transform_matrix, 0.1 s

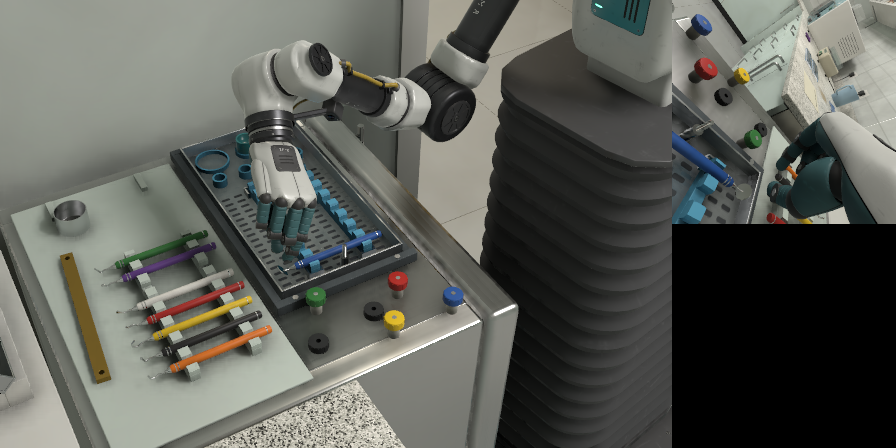R 558 -121 75, 38 14 -91, 17 96 22, 5, tips 15 33 125, 16 61 125, 6 43 74, -10 40 65, -21 39 59. Base. Camera 1047 613 901, -46 -59 -67, -78 63 -1
matrix: -0.909 0.171 0.380 0.558 0.239 0.961 0.140 -0.121 -0.341 0.218 -0.914 0.075; gripper: 0.005; thumb: 0.015 0.033 0.125; index: 0.016 0.061 0.125; middle: 0.006 0.043 0.074; ring: -0.010 0.040 0.065; little: -0.021 0.039 0.059
base: 0.000 0.000 0.000

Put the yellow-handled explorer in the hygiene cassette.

matrix: -0.910 0.176 0.376 0.615 0.237 0.964 0.122 -0.125 -0.341 0.200 -0.919 0.075; thumb: 0.015 0.032 0.124; middle: 0.006 0.044 0.074; ring: -0.010 0.041 0.065; little: -0.021 0.039 0.058
